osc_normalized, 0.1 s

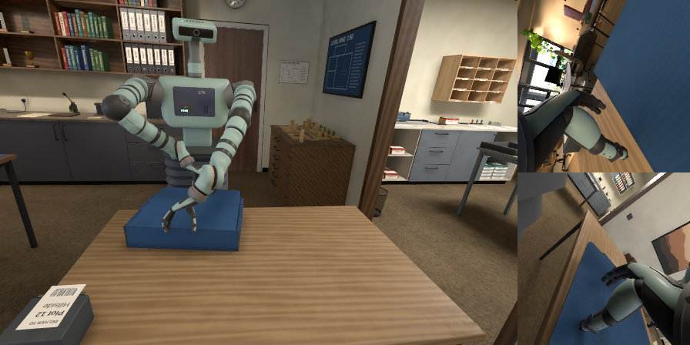R 283 41 106, 22 8 -97, 42 89 17, 69, tips 13 -2 104, 18 80 105, 4 80 105. L 585 -6 97, 30 -3 -95, 7 100 -1, 70, tips 13 2 104, 18 -81 105, 4 -81 105. Base. Camera 1305 133 566, -93 14 -35, 13 99 5

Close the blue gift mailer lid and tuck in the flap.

[-0.021, -0.004, -0.007, -0.040, 0.012, 0.106, -0.72, 0.000, 0.000, 0.000, 0.000, 0.000, 0.000, 0.000, 0.000, 0.000, -0.002, 0.000, -0.018, 0.000, 0.000, 0.000, -0.75, 0.000, 0.000, 0.000, 0.000, 0.000, 0.000, 0.000, 0.000, 0.000, 0.000, 0.000, 0.000]
